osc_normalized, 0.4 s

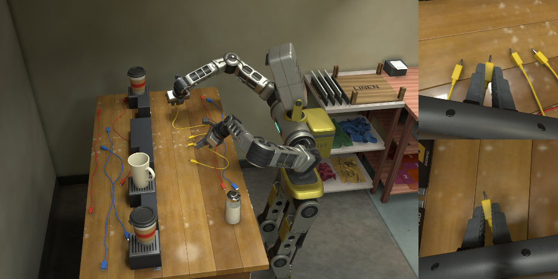R 539 -387 1146, 16 -55 -82, -96 -27 0, 11. L 463 -5 1166, 64 -30 -71, -43 -90 0, 11. Base. Camera 643 1544 2411, -11 -78 -61, -99 14 0

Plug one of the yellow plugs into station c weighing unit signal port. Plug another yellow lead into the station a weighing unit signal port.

[0.124, -0.220, 0.072, -0.006, -0.005, 0.742, 1.00, -0.019, 0.148, 0.515, 0.004, -0.014, 0.127, 0.99, 0.000, 0.000, 0.000]
